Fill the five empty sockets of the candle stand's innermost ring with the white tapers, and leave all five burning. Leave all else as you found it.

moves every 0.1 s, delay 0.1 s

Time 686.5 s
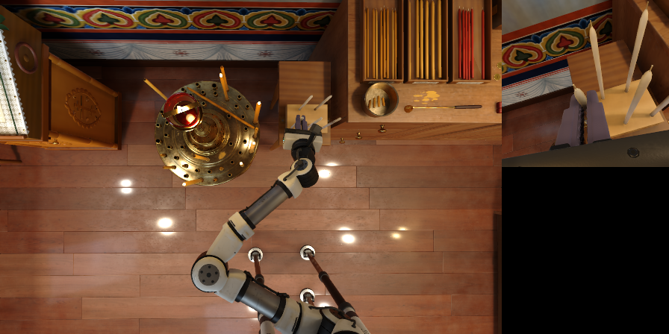C592 R547734290507564576600500491006e479690181

R500455500e501469498
R500449499499498499500e503464498
R499447498497495496500
R496449494495490491500
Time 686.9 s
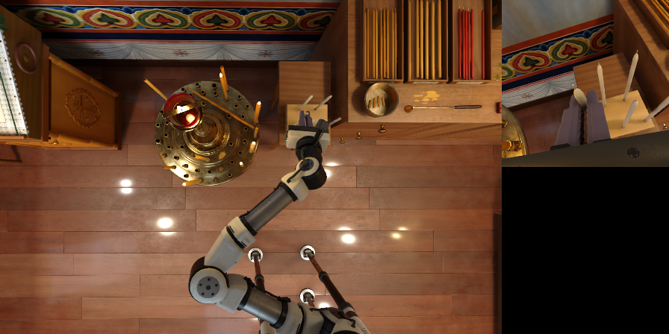C592 R547713290506565575600498494006e480676180

R494454491492485487500
R492460490491483484500
R492464491492483483500
R491469492493484482500
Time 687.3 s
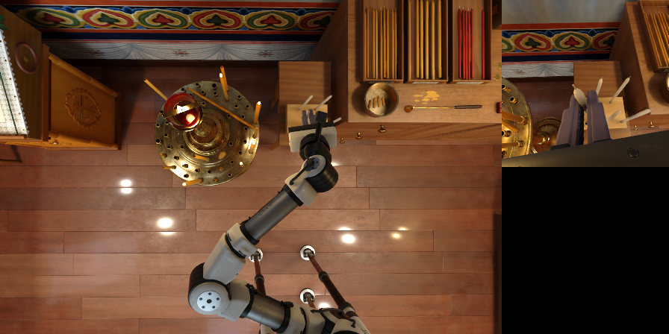C592 R544695286505573568595476518006e481669179

R491472494495484482500
R490475496496482482500
R488478499498482482500
R486482502499481483500
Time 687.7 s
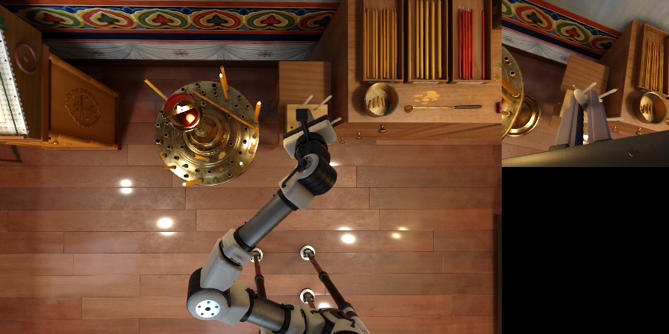C592 R540684284508575566578454543007e481667177

R484485505500480484500
R482488509501480485500
R480491511501480486500
R477494513502479487500
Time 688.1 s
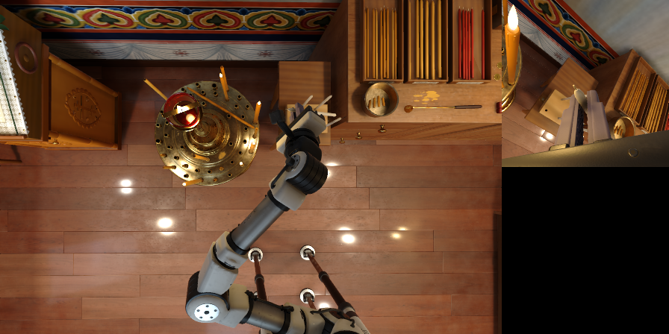C592 R532679287506573568550439562007e480666176

R476496514503479488500
R478498514503481490500
R480499512502484493500
R484500510502488495500
